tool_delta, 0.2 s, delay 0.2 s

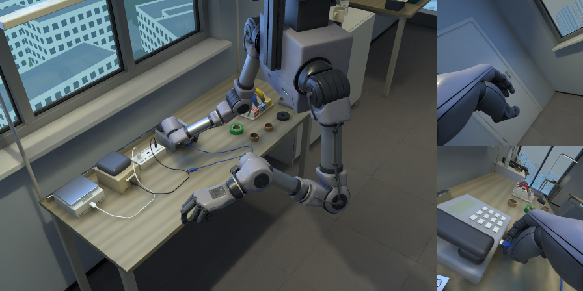R -203 1295 1675, -11 97 21, 74 -7 67, 9, tips 14 36 124, 22 60 125, 5 59 125, -12 43 56, -28 40 50. L -110 932 846, -48 86 -18, 80 51 31, 29, tips 15 -25 124, 22 -69 125, 5 -69 125, -11 -40 66, -27 -38 59. Base. Camera 1339, -3 62 78, 100 4 0

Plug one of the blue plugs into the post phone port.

R511499499500501502491t506534483i499482493m500482491r500499500l500499501 L501500500500500500500t500500500i500500500m500500500r500500500l500500500 B500500500
